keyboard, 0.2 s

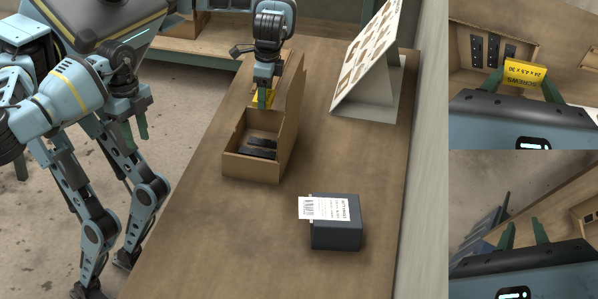R -204 946 1307, 16 98 -13, 62 0 78, 35. L 110 993 1567, -1 100 1, 25 -1 97, 74. Base. Camera 1119, 0 60 80, 100 0 0

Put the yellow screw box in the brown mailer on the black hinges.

L> a5 f1 s57 e1 x5
